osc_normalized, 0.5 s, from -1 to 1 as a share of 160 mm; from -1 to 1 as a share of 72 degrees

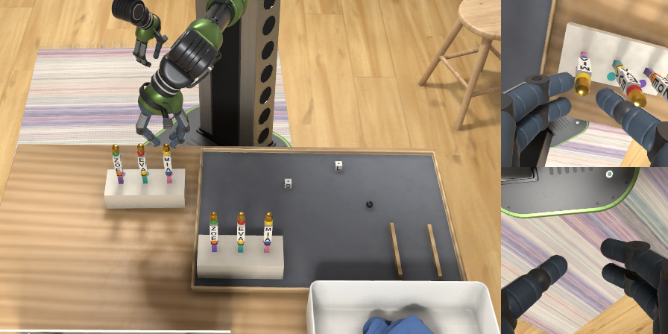R 73 -199 641, 0 -1 -100, 100 0 0, 27, tips 0 -23 145, 12 22 147, -12 22 147. L 568 362 1004, -1 0 -100, 76 -65 -1, 19, tips 0 18 145, 12 -17 146, -12 -18 146. Base. Camera 1330 1181 2102, -54 -42 -73, -63 78 2

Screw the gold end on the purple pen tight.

[0.000, 0.000, 0.000, 0.000, 0.000, 0.000, 0.57, 0.000, 0.000, 0.000, 0.000, 0.000, 0.000, 0.000, 0.000, 0.000, 0.039, -0.056, 0.050, 0.000, 0.000, 0.000, 0.61, 0.000, 0.036, 0.000, 0.000, -0.030, 0.000, 0.000, -0.024, 0.002, 0.000, 0.000, 0.000]
